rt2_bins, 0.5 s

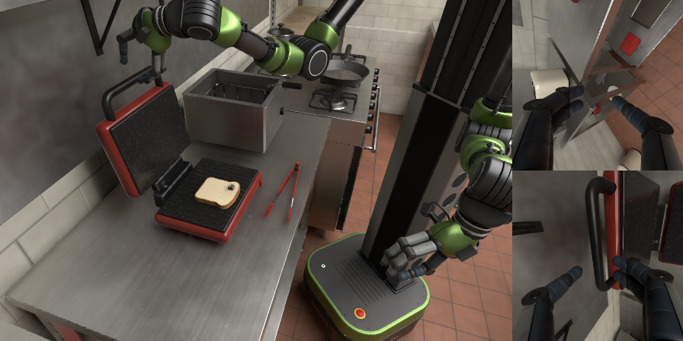R 794 -242 411, 43 -44 -79, -55 57 -61, 42, tips 0 -30 146, 12 29 147, -12 29 147. L 458 361 164, 72 -21 -67, -64 19 -75, 40, tips 0 29 146, 12 -27 147, -12 -28 147. Camera 871 575 703, -35 -70 -62, -90 44 1

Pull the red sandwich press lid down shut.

0 134 108 104 128 128 128 197 128 135 126 128 122 127 128 123 127 128 128 128 128 128 128 174 128 128 128 128 128 128 128 128 128
